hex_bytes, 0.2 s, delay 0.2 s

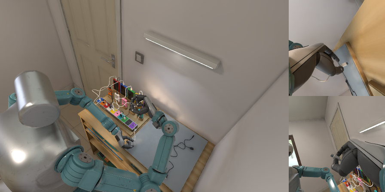R -20 549 481, -95 27 17, 3 -45 89, 0, tips 18 36 106, 19 53 107, 6 45 63. L 4 993 502, 86 49 13, -10 -8 99, 11, tips 15 -28 124, 16 -65 125, 6 -43 74. Base. Camera 1843, 6 71 70, 100 -9 0

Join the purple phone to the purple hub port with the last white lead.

800800800800800800FFF8008008008008008008008008007ED7FC8488107F680ED97800800800800800800800800800800800800
